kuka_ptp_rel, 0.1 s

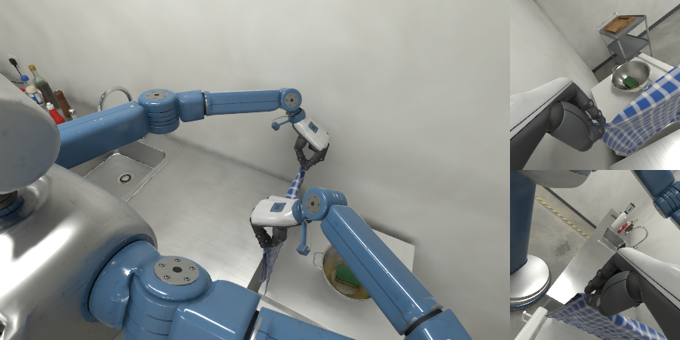R joints 55 86 -66 136 108 -56 -50, 423 -288 363, 1 2 -100, 0 100 2, 0, tips 20 51 177, 34 68 177, 6 67 177, -14 61 79, -31 59 72. L joints 83 -8 -87 42 110 -60 -48, 809 -292 360, -1 -1 -100, 0 100 -1, 0, tips 23 -49 174, 34 -67 177, 5 -62 174, -15 -61 80, -31 -59 72. Torso joints 637. Camera -10 -437 1149, 63 29 -72, 45 -89 3

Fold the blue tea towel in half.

R: PTP_REL {A1 -0.10, A2 -1.62, A3 -0.09, A4 0.44, A5 -1.89, A6 0.16, A7 2.34}
L: PTP_REL {A1 -0.32, A2 1.70, A3 0.16, A4 2.04, A5 -0.46, A6 0.12, A7 0.33}
